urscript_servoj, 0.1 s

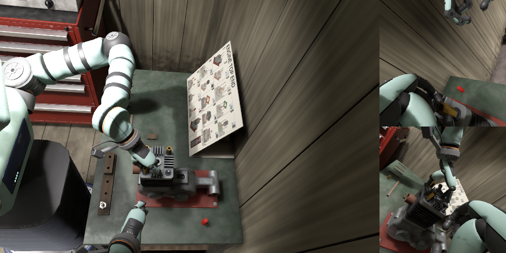R joints 70 80 -28 112 138 -79 5, 476 -184 1081, 7 20 -98, 36 91 21, 14, tips 14 20 91, 14 58 92, 6 36 62. L joints 110 45 -68 111 99 -93 95, 487 -30 1044, 4 -2 -100, -89 45 -4, 11, tips 15 -23 90, 14 -57 92, 5 -36 59. Torso joints 178. Base. Camera 512 -331 1797, 12 51 -85, 99 -2 13
servoj([1.2284, 1.4011, -0.4848, 1.9528, 2.4153, -1.3705, 0.0892]) # right
rq_move(210) # right
set_thumb([0.014, 0.020, 0.091]) # right
set_index([0.014, 0.058, 0.092]) # right
set_middle([0.006, 0.036, 0.062]) # right
servoj([1.9243, 0.7887, -1.1807, 1.9429, 1.7261, -1.6250, 1.6642]) # left
rq_move(220) # left
set_thumb([0.015, -0.023, 0.090]) # left
set_index([0.014, -0.057, 0.092]) # left
set_middle([0.005, -0.036, 0.059]) # left
set_torso([0.178])
set_base([0.000, 0.000, 0.0000])

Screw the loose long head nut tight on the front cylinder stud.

servoj([1.2269, 1.4013, -0.4843, 1.9530, 2.4150, -1.3697, 0.0881]) # right
rq_move(211) # right
servoj([2.1666, 0.6818, -1.4155, 1.8730, 1.8998, -1.8568, 2.3189]) # left
rq_move(241) # left
set_thumb([0.015, -0.028, 0.090]) # left
set_index([0.015, -0.052, 0.092]) # left
set_middle([0.005, -0.036, 0.061]) # left
